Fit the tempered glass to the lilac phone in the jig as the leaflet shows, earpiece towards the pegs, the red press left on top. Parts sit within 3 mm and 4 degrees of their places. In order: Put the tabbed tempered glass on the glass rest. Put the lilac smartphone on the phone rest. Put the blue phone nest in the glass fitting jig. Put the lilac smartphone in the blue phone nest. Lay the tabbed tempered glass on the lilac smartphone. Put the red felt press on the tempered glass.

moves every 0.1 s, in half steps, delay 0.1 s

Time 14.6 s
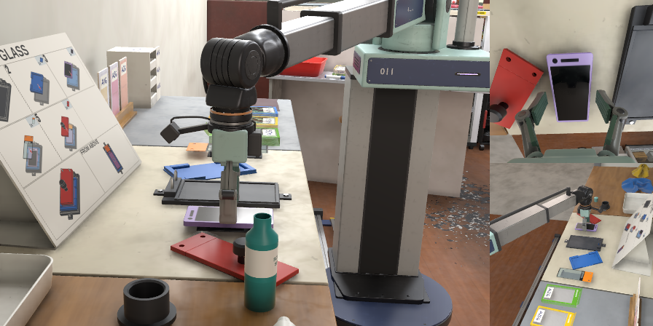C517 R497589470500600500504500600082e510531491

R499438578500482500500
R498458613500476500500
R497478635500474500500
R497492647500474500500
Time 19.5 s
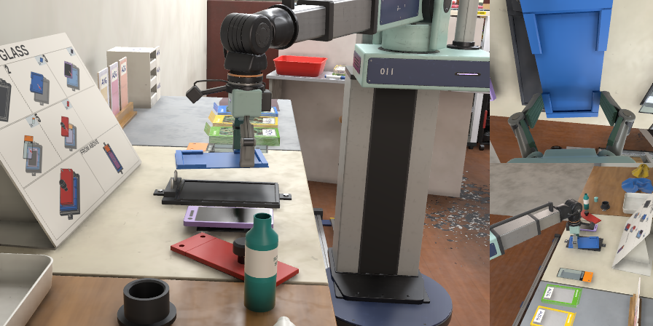C517 R503584517500600501489499599092e518525537

R516508440498520500500
R510508459498514500500
hold
hold
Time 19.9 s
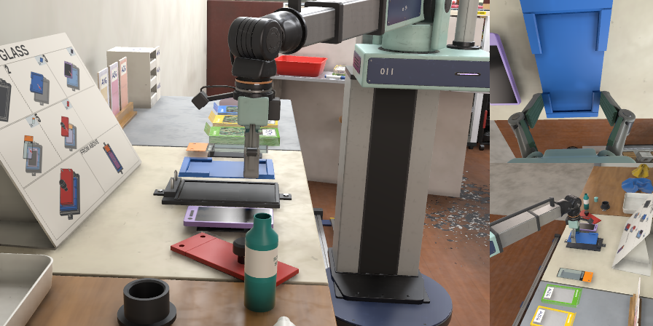C517 R506585506500600500502500600092e520526527

R502500498500502500500
hold
hold
R500510500
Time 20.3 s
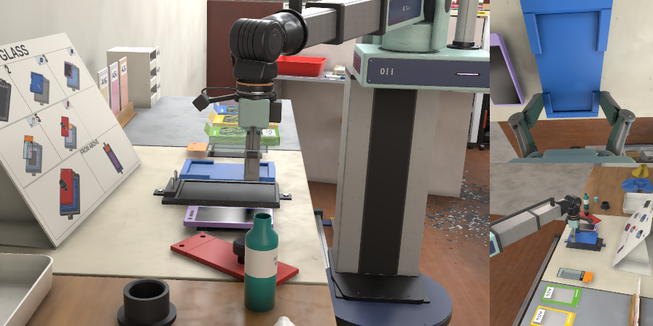C517 R506585505500600500504500600092e520526525

R500520500
R500532500
R500536500
R500534500
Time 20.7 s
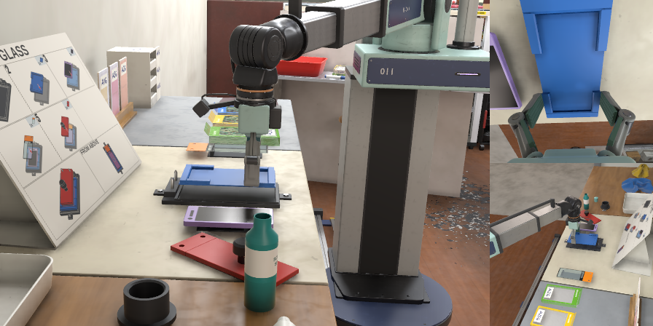C517 R506588505500600500504500600092e520528525

R500530500
R500524500
R500518500
hold
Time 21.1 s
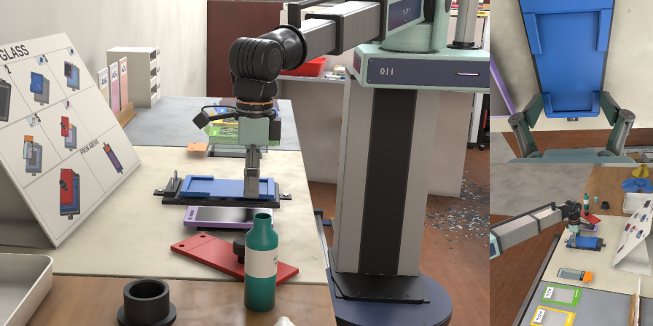C517 R506593505500600500504500600092e520533525

hold
R500502500
hold
hold
R500500500500500500510
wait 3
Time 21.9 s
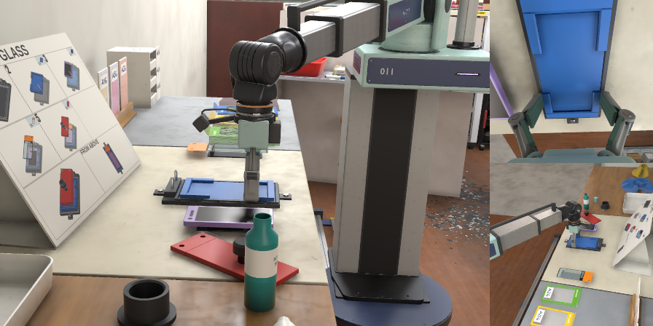C517 R506594505500600500504500600092e520534525

hold
hold
R500490500
R500470500
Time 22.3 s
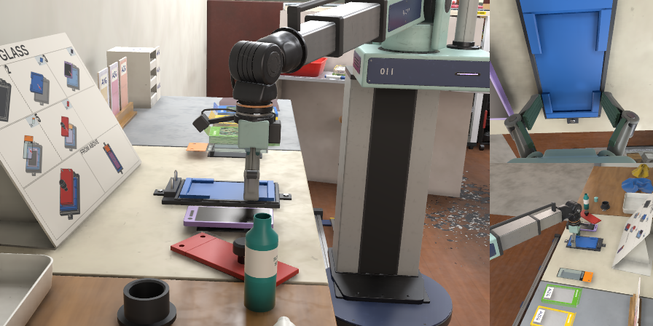C517 R506594505500600500504500600096e520534525

R498444490500500500485
R493420475
R485420444
R473440408
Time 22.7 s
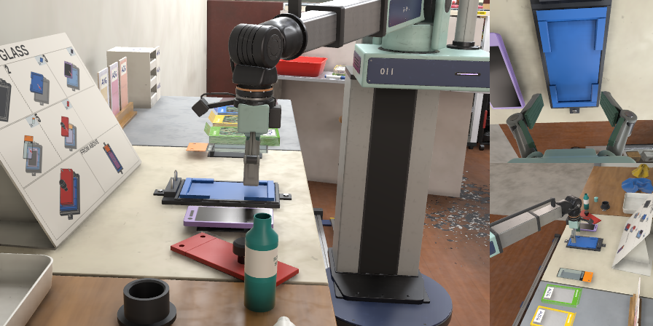C517 R506585503500600500504500600086e520528524

R468468382
R464486371
R467498376
R470508392
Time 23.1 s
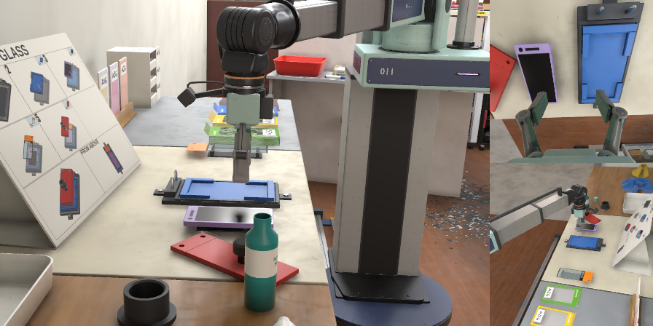C517 R501579485500600500504500600081e515521508

R477516417
R485524444
R491524467
hold
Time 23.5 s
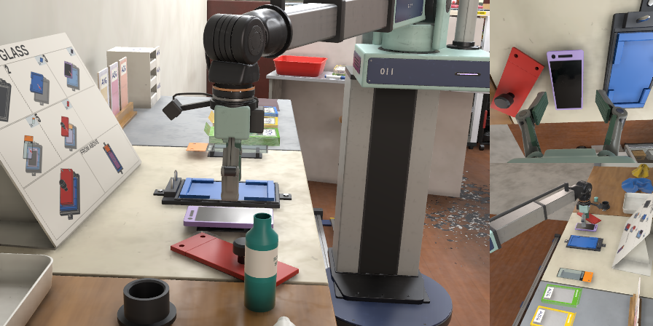C517 R497582472500600500504500600081e511523493

hold
hold
hold
R500514500
R500528500
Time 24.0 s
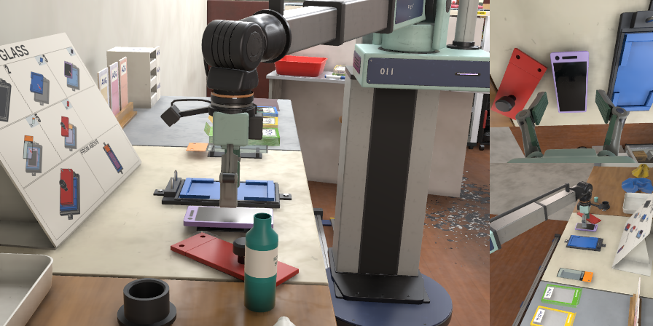C517 R497583470500600500504500600081e510525492

R498538498
R498538498
R500534500
R500526500
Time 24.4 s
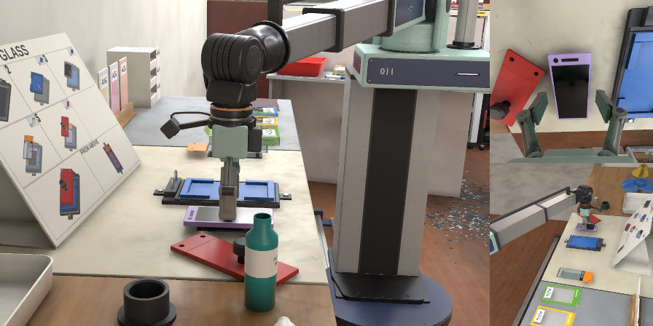C517 R497589470500600500504500600081e510529491

R500516500
hold
hold
hold
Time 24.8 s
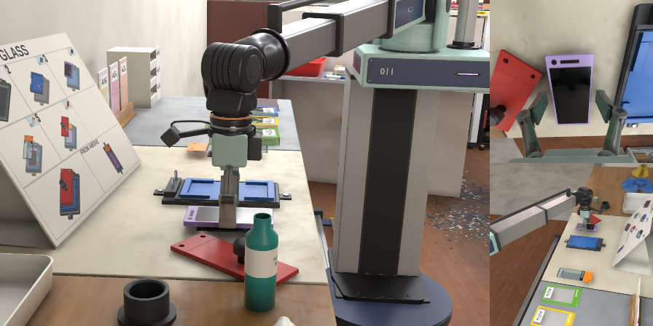C517 R497592470500600500504500600081e510532491

R500500500500500500478
hold
hold
hold
R500498500
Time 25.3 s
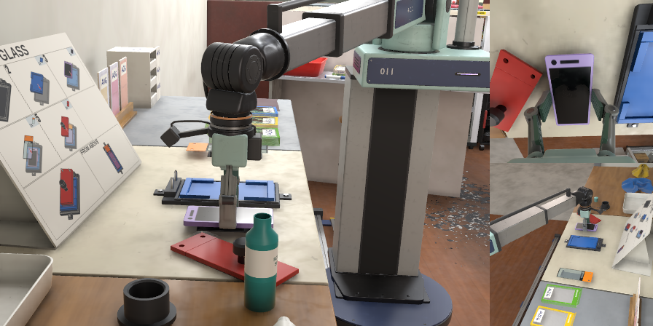C517 R497591470500600500504500600067e510532491

R500486500
R500472502500500500491
R499454516
R499446537
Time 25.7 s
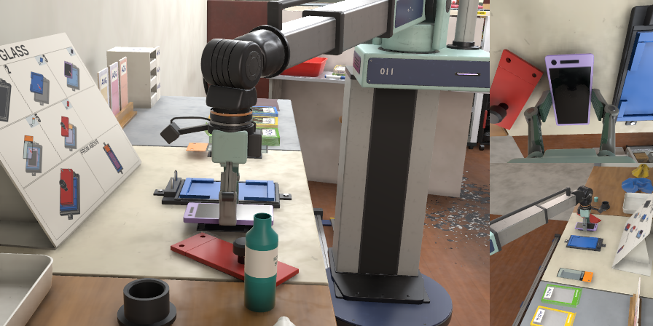C517 R497589470500600500504500600067e510531491

R498452572
R498468600
R498482621
R497492625
